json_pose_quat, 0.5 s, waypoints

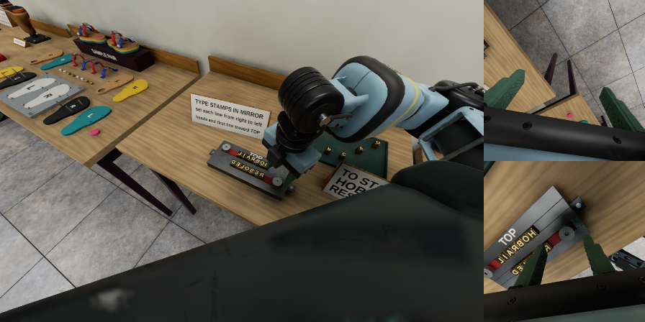R 349 -172 85, 1 1 -100, -95 -30 -1, 54. L 418 285 313, 0 0 -100, 0 100 0, 110. Base. Head -17 56. Camera 181 -21 439, 53 -17 -83, -30 -95 0
{"right": {"position": [0.349, -0.172, 0.085], "rotation": [0.006, -0.807, 0.590, 0.001], "gripper": 0.054}, "left": {"position": [0.418, 0.285, 0.313], "rotation": [0.002, 0.001, -1.000, -0.001], "gripper": 0.110}, "base": [0.000, 0.000, 0.000], "head": [-0.303, 0.977]}

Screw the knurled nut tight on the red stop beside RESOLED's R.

{"right": {"position": [0.371, -0.158, 0.133], "rotation": [0.007, -0.993, 0.116, -0.003], "gripper": 0.066}, "left": {"position": [0.419, 0.285, 0.313]}, "head": [-0.304, 0.976]}
